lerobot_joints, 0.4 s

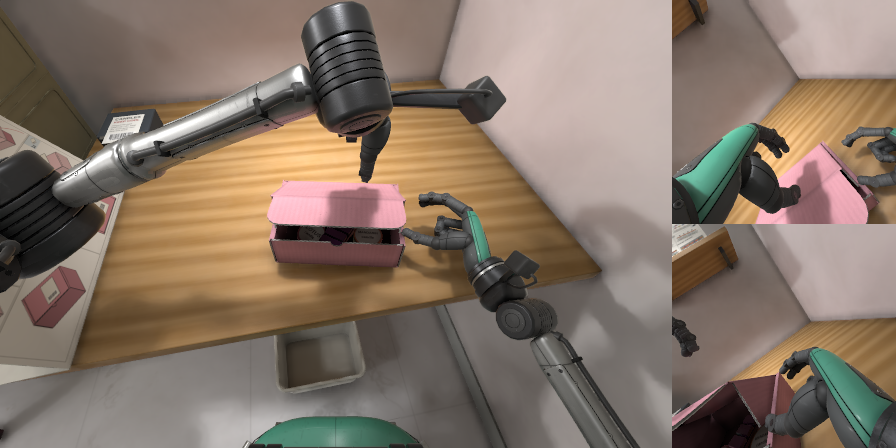R joints -18 24 -4 122 47 -10 46, 472 -149 93, 53 81 -24, 85 -51 17, 60, tips 15 9 125, 23 84 125, 6 84 125, -10 40 66, -21 39 59. L joints 77 20 -67 117 34 -98 67, 472 -49 227, 16 -3 -99, -97 18 -16, 48, tips 15 -15 124, 23 -79 126, 6 -78 125, -10 -40 66, -21 -39 60. Torso joints 250. Base. Head 0 44. Camera 132 0 496, 63 0 -78, 0 -100 0
{"right_j1.pos": -17.5, "right_j2.pos": 23.8, "right_j3.pos": -4.0, "right_j4.pos": 121.9, "right_j5.pos": 47.2, "right_j6.pos": -10.2, "right_j7.pos": 46.3, "right_grip.pos": 63, "right_thumb_x.pos": 14.7, "right_thumb_y.pos": 9.1, "right_thumb_z.pos": 124.8, "right_index_x.pos": 23.5, "right_index_y.pos": 84.1, "right_index_z.pos": 125.2, "right_middle_x.pos": 6.0, "right_middle_y.pos": 84.3, "right_middle_z.pos": 125.1, "right_ring_x.pos": -10.0, "right_ring_y.pos": 40.0, "right_ring_z.pos": 65.6, "right_little_x.pos": -21.1, "right_little_y.pos": 38.6, "right_little_z.pos": 59.2, "left_j1.pos": 77.1, "left_j2.pos": 20.4, "left_j3.pos": -66.8, "left_j4.pos": 116.6, "left_j5.pos": 33.7, "left_j6.pos": -97.9, "left_j7.pos": 67.1, "left_grip.pos": 50, "left_thumb_x.pos": 15.1, "left_thumb_y.pos": -15.3, "left_thumb_z.pos": 124.0, "left_index_x.pos": 23.3, "left_index_y.pos": -78.8, "left_index_z.pos": 125.6, "left_middle_x.pos": 6.3, "left_middle_y.pos": -78.0, "left_middle_z.pos": 125.1, "left_ring_x.pos": -9.9, "left_ring_y.pos": -40.0, "left_ring_z.pos": 65.9, "left_little_x.pos": -21.3, "left_little_y.pos": -39.1, "left_little_z.pos": 59.6, "t1.pos": 249.8, "forward.pos": 0.0, "left.pos": 0.0, "turn_left.pos": 0.0, "pan.pos": -0.1, "tilt.pos": 44.4}

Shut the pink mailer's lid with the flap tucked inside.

{"right_j1.pos": -19.8, "right_j2.pos": 22.6, "right_j3.pos": -4.2, "right_j4.pos": 123.7, "right_j5.pos": 46.0, "right_j6.pos": -9.9, "right_j7.pos": 45.6, "right_grip.pos": 63, "right_thumb_x.pos": 14.7, "right_thumb_y.pos": 9.0, "right_thumb_z.pos": 124.8, "right_index_x.pos": 23.5, "right_index_y.pos": 84.3, "right_index_z.pos": 125.2, "right_middle_x.pos": 5.9, "right_middle_y.pos": 84.5, "right_middle_z.pos": 125.2, "right_ring_x.pos": -10.1, "right_ring_y.pos": 39.7, "right_ring_z.pos": 65.1, "right_little_x.pos": -20.8, "right_little_y.pos": 38.7, "right_little_z.pos": 59.2, "left_j1.pos": 76.6, "left_j2.pos": 20.7, "left_j3.pos": -67.1, "left_j4.pos": 117.7, "left_j5.pos": 33.3, "left_j6.pos": -98.3, "left_j7.pos": 67.7, "left_grip.pos": 50, "left_thumb_x.pos": 15.2, "left_thumb_y.pos": -15.1, "left_thumb_z.pos": 124.0, "left_index_x.pos": 23.3, "left_index_y.pos": -78.8, "left_index_z.pos": 125.6, "left_middle_x.pos": 6.5, "left_middle_y.pos": -79.0, "left_middle_z.pos": 125.2, "left_ring_x.pos": -10.0, "left_ring_y.pos": -40.0, "left_ring_z.pos": 65.9, "left_little_x.pos": -20.6, "left_little_y.pos": -39.2, "left_little_z.pos": 59.7, "t1.pos": 249.8, "forward.pos": 0.0, "left.pos": -0.2, "turn_left.pos": 0.0, "pan.pos": -0.1, "tilt.pos": 44.4}
